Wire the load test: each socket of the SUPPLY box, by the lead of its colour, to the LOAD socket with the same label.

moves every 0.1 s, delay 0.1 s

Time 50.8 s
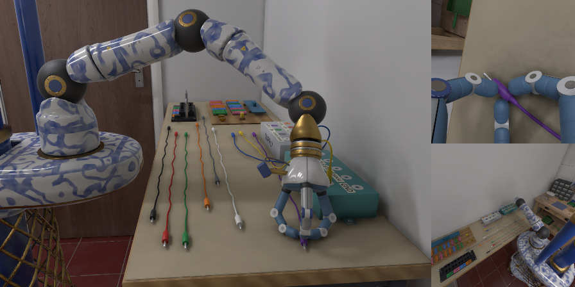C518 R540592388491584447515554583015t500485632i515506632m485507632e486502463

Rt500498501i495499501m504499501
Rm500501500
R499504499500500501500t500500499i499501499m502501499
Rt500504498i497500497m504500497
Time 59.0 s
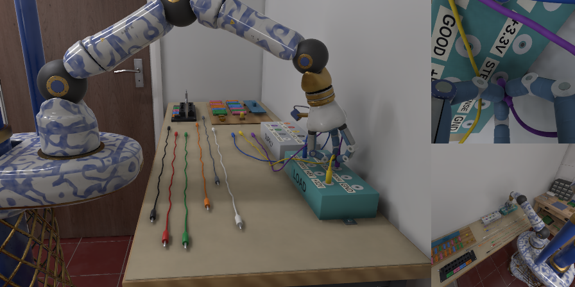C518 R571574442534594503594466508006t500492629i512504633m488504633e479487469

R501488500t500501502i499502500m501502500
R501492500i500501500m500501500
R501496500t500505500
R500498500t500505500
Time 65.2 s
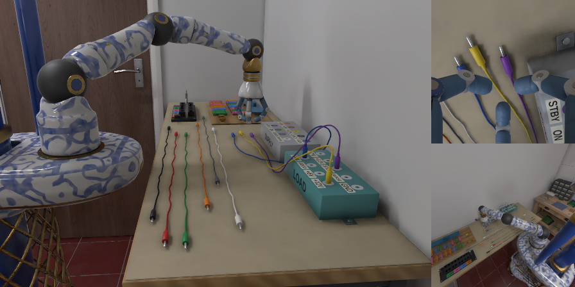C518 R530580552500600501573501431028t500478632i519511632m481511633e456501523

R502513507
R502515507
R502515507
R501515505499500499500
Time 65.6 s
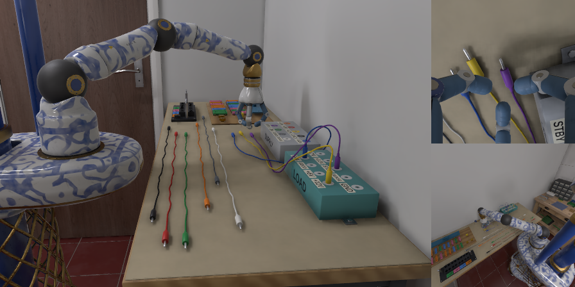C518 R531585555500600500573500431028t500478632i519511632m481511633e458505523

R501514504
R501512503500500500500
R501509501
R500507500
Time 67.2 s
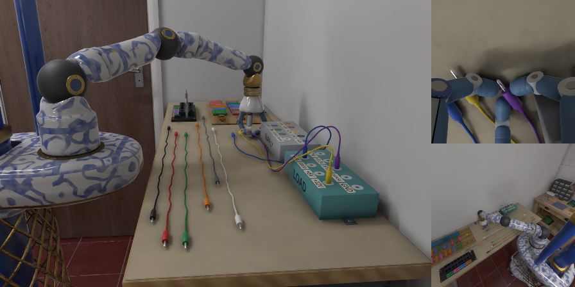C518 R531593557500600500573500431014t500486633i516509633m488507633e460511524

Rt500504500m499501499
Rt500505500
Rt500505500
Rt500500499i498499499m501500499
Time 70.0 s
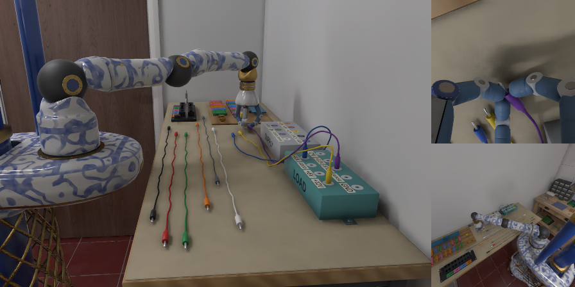C518 R529591574500600500573500431006t500494631i514508632m490505631e470531518

R496499507504510496500e474467522
R498499509505512495500e476473517
R497503510505513495500e480482514
R498501510505514495500
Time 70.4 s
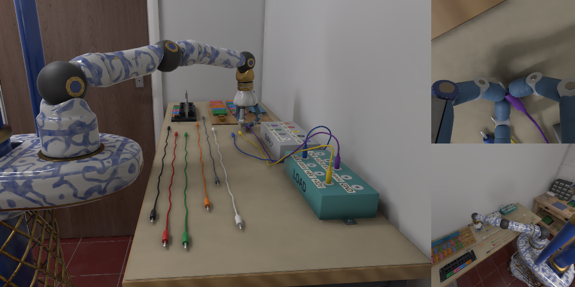C518 R528591577504600506563501422006t500494631i514508632m490505631e460519525

R498504507505511496500
R499505504503506498500i495497497m503500498
R499504502501503499500t500501499i498499499m501500499
R500502501t500499500i501500500m499500500
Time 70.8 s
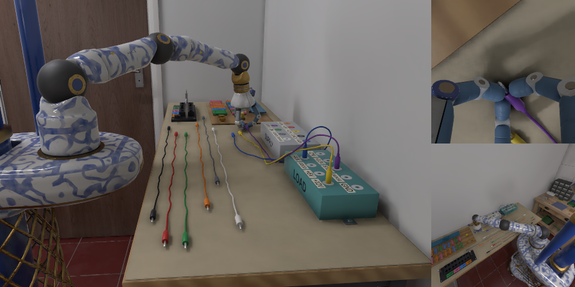C518 R528592580511599511550504413006t500494631i514508632m490505631e455515529

Rt500498500i501501500m499501500
R500500500t500497500i502501500m498501500
Rt500497500i502501500m497502500
Rt500493500i505503500m495503500
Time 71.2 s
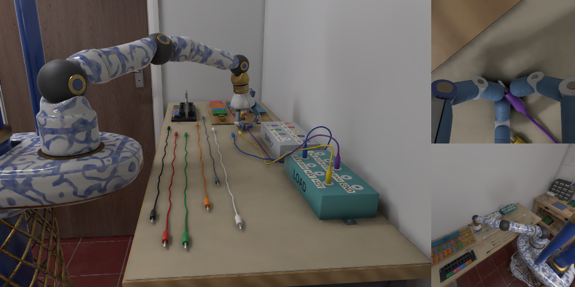C518 R528593581511599511549504413009t500492631i516509632m489505631e455515529

Rt500488501i507504500m493505501
Ri505503500
Ri501501501
Ri498499501
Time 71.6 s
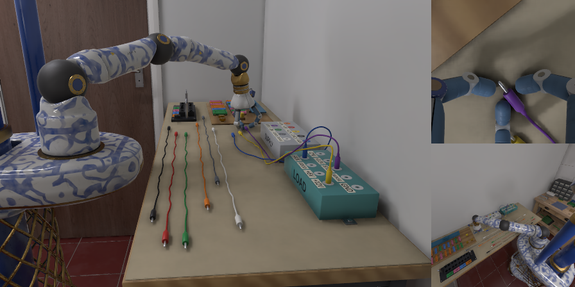C518 R528593581511599511549504413026t500481632i522512632m483510631e454515529

R500499500t500499501i497499501m498501502
R500498500i498499500
R500497500m498501502
R500497500m499501501
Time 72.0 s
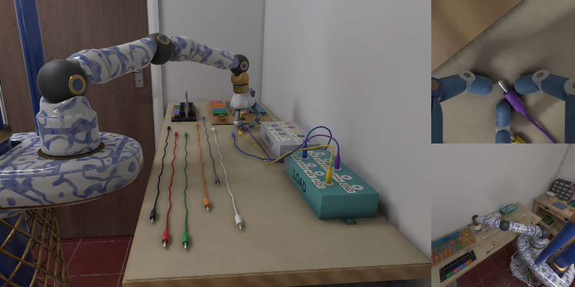C518 R528593581511599511549504413028t500478633i520511633m481511633e454515529

Rm500500499
hold
hold
R500492498504503502500
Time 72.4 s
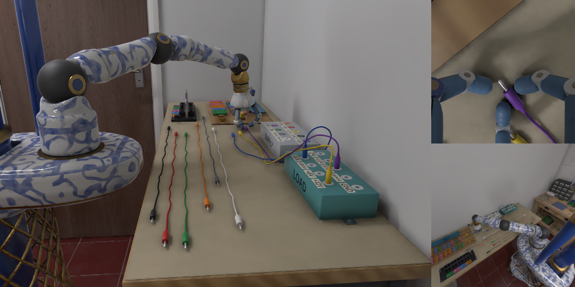C518 R528592581511599511549504413028t500478633i520511633m481511632e454515529

R500484495509506505500
R501480490513510508500
R501481485516513510500
R501483483518515511500
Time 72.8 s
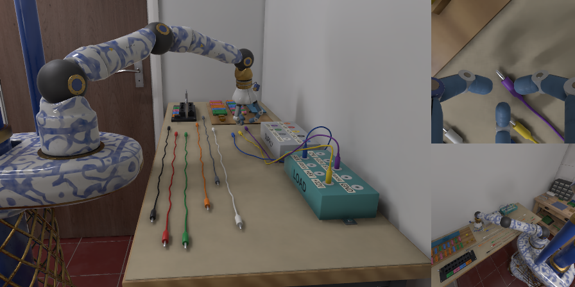C518 R528585578505597524538521410028t500478633i520511633m481511632e455507526

R501485483518515511500
R501489485516513510500
R500493488513510508500
R500499492510507506500
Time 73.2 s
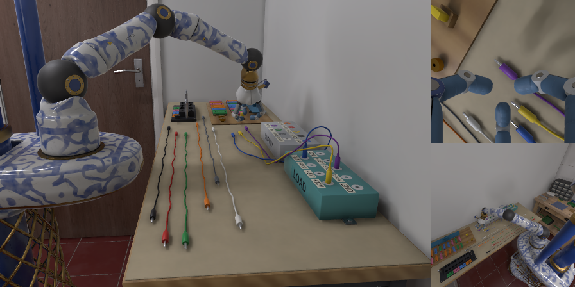C518 R528580572498588547514547413028t500478633i519511633m481511632e458495518

R500504495507505505500
R500504498503503503500
hold
R500500500
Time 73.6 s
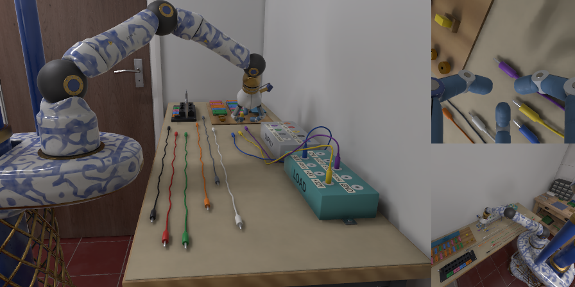C518 R528580571496584554505555416028t500478633i519511633m481511632e460493514

hold
hold
hold
R500503502
R500507504
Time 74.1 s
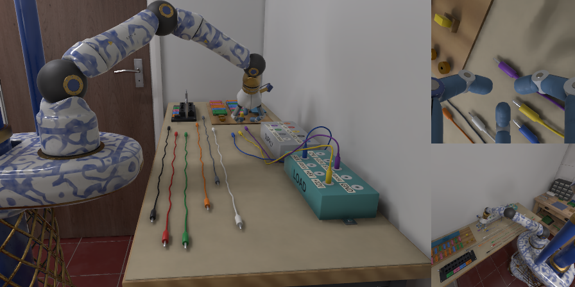C518 R528581571496584554505554416028t500478633i519511633m481511632e461493514

R501510507
R502513509500499500500
R502515510e503516507
R501515510501499499500
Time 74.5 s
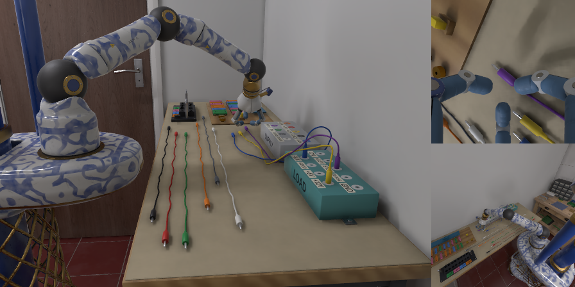C518 R529586574496584554506554416028t500478633i519511633m481511632e462497515

R500512507
R501509503
R501508501500500500500
R500509500
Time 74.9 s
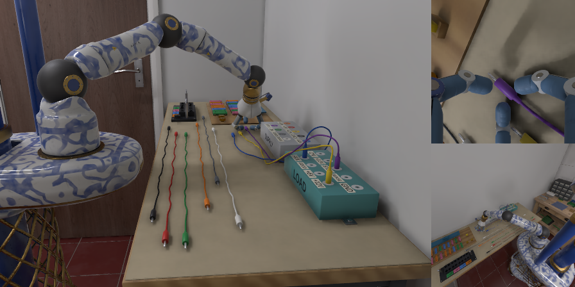C518 R529591577496584555507555417028t500478633i519511633m481511632e463502517

R500506500
hold
Rt500505500i496500501m504500501
hold
R499504501t500505500i496499501m504500501
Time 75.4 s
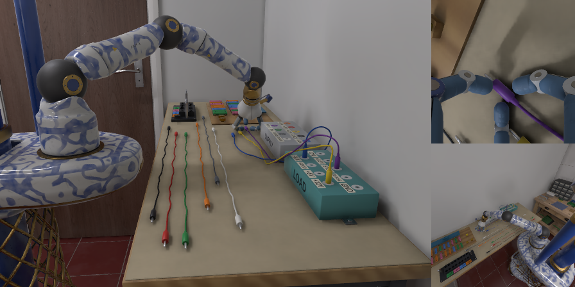C518 R529592576496584554507554416025t500479633i519509632m481509632e464503517

Rt500504500i496499501m505500501
Rt500504500i495499501m505500501
Rt500504499i495499500m505500500
Rt500499500i495499500m505499500
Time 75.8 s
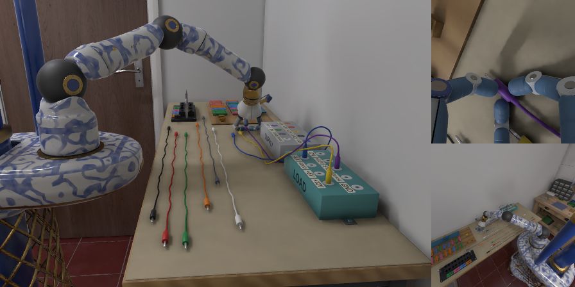C518 R529592577496584554507554416015t500485633i514507633m485507633e463503517

Ri499500500m505499500
Rt500499500i499500499m501501500
Rt500503499i496500498m503501498
Rt500504498i494499497m504500497
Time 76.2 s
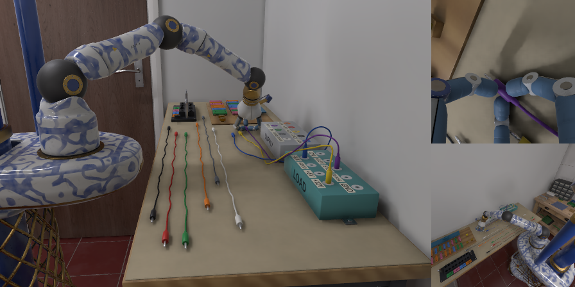C518 R529592577496584554507555417012t500485632i513505633m488505633e464503517

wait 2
Ri494498497m505499497
Rt500502500i493498496m506499496
Rm507498496
Rt500502500i492498495m508498495
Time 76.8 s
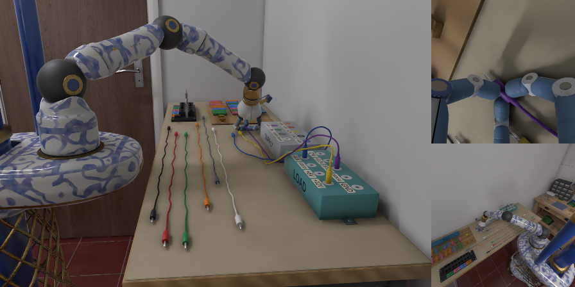C518 R529592577496584555507555417009t500488630i512505632m488505632e464503517

R500501500
R500498500
R499494500
R499489500
R500482500499498499500m508498495
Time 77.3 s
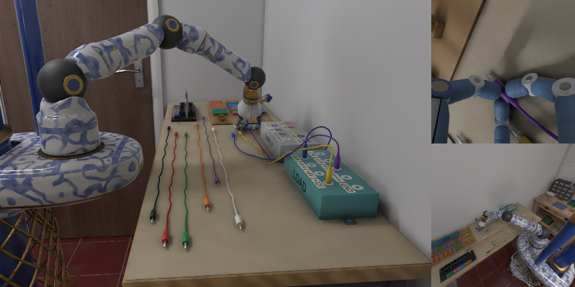C518 R529591577496584555507555417008t500489630i511505632m488505632e463502517

R500475500497496497500
R501464499494491493500t500500501
R503451495490484488500
R507447489486480485500
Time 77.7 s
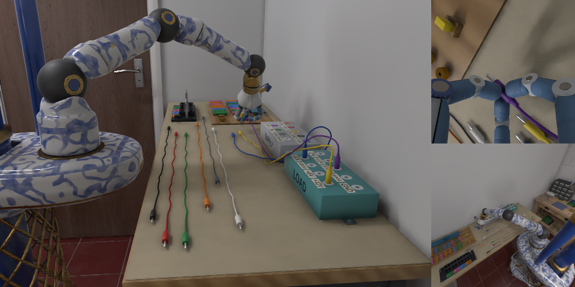C518 R529580576497586550516550415008t500489630i511505632m488505632e460497517

R510452483485479484500i491498494m509498494e489488502
R512461479485478483500
R513467477484477483500
R514473476484477483500
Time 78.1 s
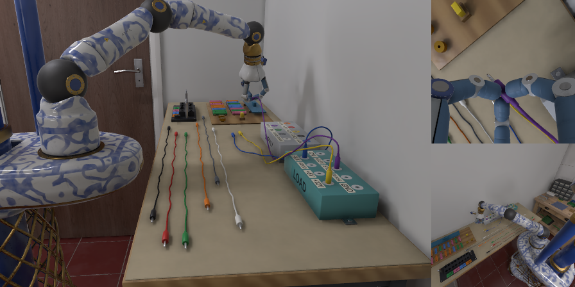C518 R533560569506594532551525418008t500489631i511505632m488506632e455490517

R514478475484477482500
R514485474484477482500
R514490474484477483500
R514496474484477483500
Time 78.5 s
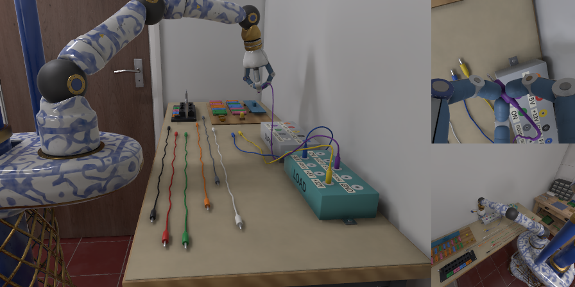C518 R540551558524596516578491439008t500489631i511505632m488506632e450485517

R514501474484477482500i491499494
R514508474485477482500t500500501
R513516474485478482500
R510524479486480484500
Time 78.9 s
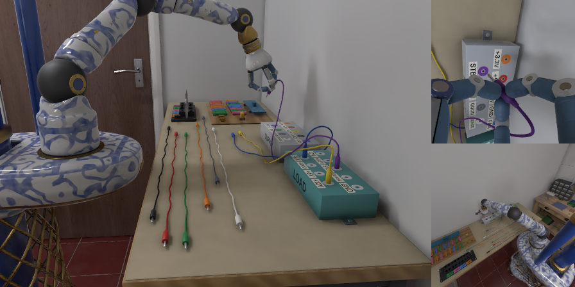C518 R547551547545589507587459474009t500489631i511506632m488506632e444479516

R507531485488484487500
R504533492492489491500
R501527497495493495500
R499517499497496497500
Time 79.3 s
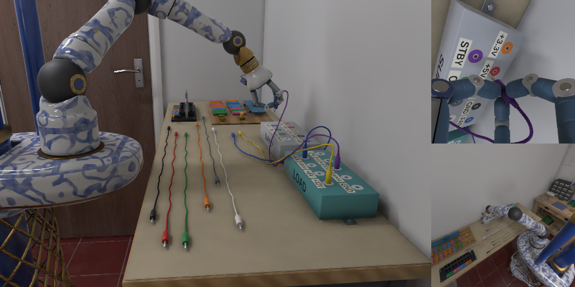C518 R551563540560580505580440503009t500488631i511506632m488506632e442479517

R499508499499499499500
hold
hold
hold
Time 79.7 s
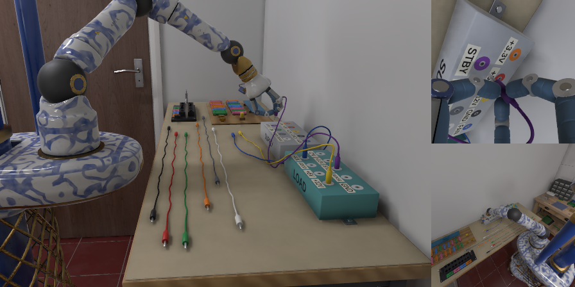C518 R551567540562579505578438507009t500488632i511506632m488506632e443480518

Rm510499493
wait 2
Ri491498494
hold
R500500500
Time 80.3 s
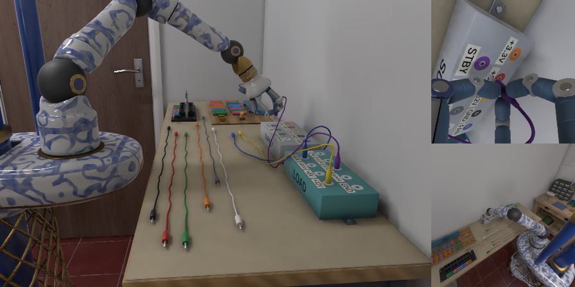C518 R551567540561579505578438506009t500488632i511506632m488506632e443480518

R500507501
R500514501
R501512501
hold
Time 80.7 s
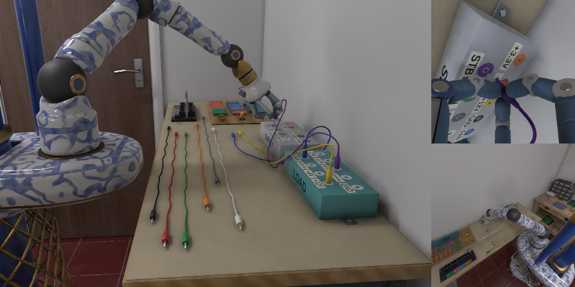C518 R551571540561579505578438506009t500488632i511506632m488506632e444482519

hold
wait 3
R500500499
R500501499t500500501
R500503500
